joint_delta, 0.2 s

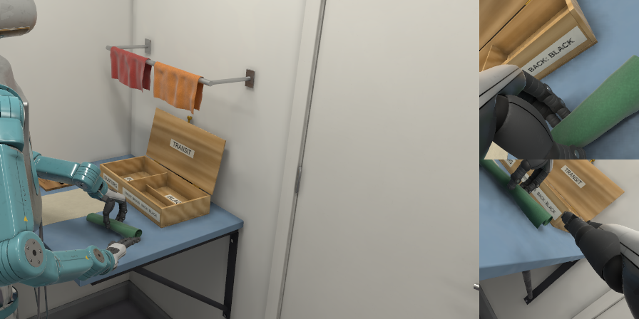R joints -4 46 -45 102 -18 -3 46, 331 -158 819, 31 28 -91, 67 62 42, 30, tips 56 104 75, 26 143 97, 4 154 102. L joints 15 13 -52 97 -19 -87 79, 397 110 832, 0 0 -100, -88 -47 0, 35, tips 15 -16 125, 22 -65 126, 5 -65 126. Torso joints 424. Base. Camera -52 -1382 1675, 49 80 -36, 87 -49 9

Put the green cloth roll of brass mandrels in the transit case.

R499500501500500500500499t500500500i500500500m500499501 L500501501506501495497485t502478496i499514496m500508497 B500500500
